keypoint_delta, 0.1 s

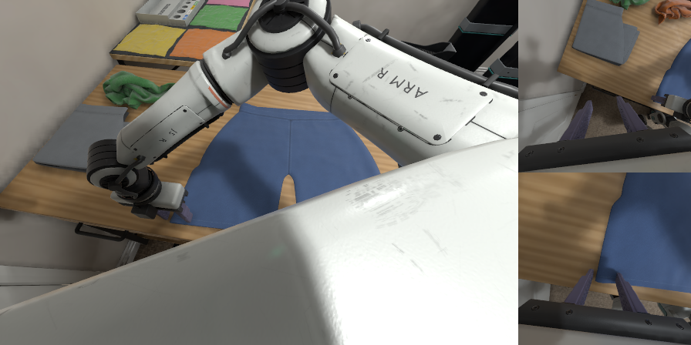R -221 507 156, 0 100 0, 99 0 -12, 53. L -492 260 129, -6 98 17, 94 0 34, 58. Base. Head -20 60. Camera 1328, 0 87 50, 100 0 0

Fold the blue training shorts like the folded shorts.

R500506501500500500500500500 L500500500 B500500500
